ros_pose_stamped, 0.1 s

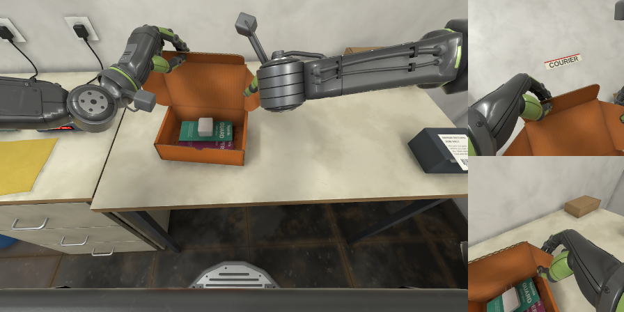R 525 -50 189, 49 44 -75, 68 -73 2, 33, tips 15 23 124, 24 69 125, 6 71 125, -10 40 66, -21 39 60. L 543 117 265, 69 -52 -50, -58 2 -82, 0, tips 15 -40 123, 24 -52 125, 5 -51 124, -10 -43 56, -22 -42 51. Base. Head 0 55. Camera 95 1 514, 57 0 -82, 0 -100 0
right_pose: {position: {x: 0.5254, y: -0.0496, z: 0.1892}, orientation: {x: -0.869, y: -0.348, z: -0.329, w: 0.122}}
right_gripper: {position: 0.0327}
right_thumb: {thumb_x: 0.0146, thumb_y: 0.0227, thumb_z: 0.1243}
right_index: {index_x: 0.0241, index_y: 0.0695, index_z: 0.1253}
right_middle: {middle_x: 0.0061, middle_y: 0.0712, middle_z: 0.1251}
right_ring: {ring_x: -0.0098, ring_y: 0.0401, ring_z: 0.0660}
right_little: {little_x: -0.0209, little_y: 0.0390, little_z: 0.0595}
left_pose: {position: {x: 0.5433, y: 0.1167, z: 0.2655}, orientation: {x: -0.511, y: 0.700, z: -0.477, w: 0.144}}
left_gripper: {position: 0.0000}
left_thumb: {thumb_x: 0.0152, thumb_y: -0.0396, thumb_z: 0.1227}
left_index: {index_x: 0.0239, index_y: -0.0525, index_z: 0.1246}
left_middle: {middle_x: 0.0054, middle_y: -0.0515, middle_z: 0.1241}
left_ring: {ring_x: -0.0099, ring_y: -0.0428, ring_z: 0.0559}
left_little: {little_x: -0.0218, little_y: -0.0420, little_z: 0.0508}
base: {forward: 0.0000, left: 0.0000, turn_left: 0.000}
head: {pan: 0.001, tilt: 0.960}

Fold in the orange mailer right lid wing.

right_pose: {position: {x: 0.5243, y: -0.0516, z: 0.1914}, orientation: {x: -0.870, y: -0.348, z: -0.329, w: 0.122}}
right_gripper: {position: 0.0344}
right_thumb: {thumb_x: 0.0147, thumb_y: 0.0211, thumb_z: 0.1243}
right_index: {index_x: 0.0242, index_y: 0.0723, index_z: 0.1254}
right_middle: {middle_x: 0.0061, middle_y: 0.0727, middle_z: 0.1251}
right_ring: {ring_x: -0.0098, ring_y: 0.0403, ring_z: 0.0659}
right_little: {little_x: -0.0206, little_y: 0.0390, little_z: 0.0596}
left_pose: {position: {x: 0.5435, y: 0.1166, z: 0.2655}, orientation: {x: -0.512, y: 0.700, z: -0.477, w: 0.145}}
left_thumb: {thumb_x: 0.0140, thumb_y: -0.0559, thumb_z: 0.1161}
left_index: {index_x: 0.0215, index_y: -0.0450, index_z: 0.1221}
left_middle: {middle_x: 0.0050, middle_y: -0.0425, middle_z: 0.1191}
left_ring: {ring_x: -0.0102, ring_y: -0.0423, ring_z: 0.0562}
left_little: {little_x: -0.0213, little_y: -0.0416, little_z: 0.0510}
base: {forward: 0.0000, left: -0.0001, turn_left: 0.000}
head: {pan: -0.001, tilt: 0.958}
